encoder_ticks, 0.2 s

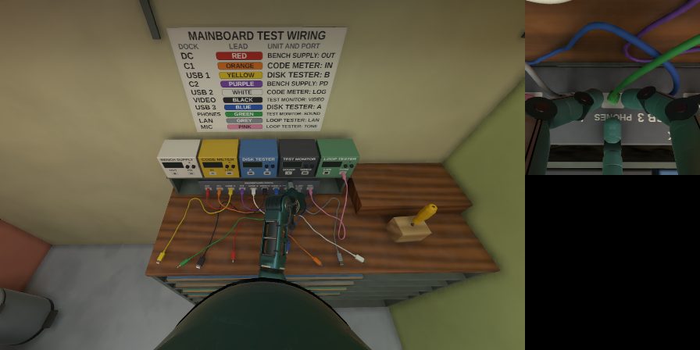R joints 7 11 97 -31 -75 -52, 601 -107 60, 80 1 -60, 29 87 40, 25, tips 0 -19 153, 16 9 152, -21 12 155. Torso joints 722. Base. Head 0 50. Camera 106 0 763, 64 0 -77, 0 -100 0
2132,2175,3148,1697,1192,1451,25,0,-19,153,16,9,152,-21,12,155,722,0,0,2048,2048,2617

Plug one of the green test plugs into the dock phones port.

2132,2178,3142,1698,1191,1451,25,0,-19,153,16,10,152,-21,13,155,722,0,0,2048,2048,2616
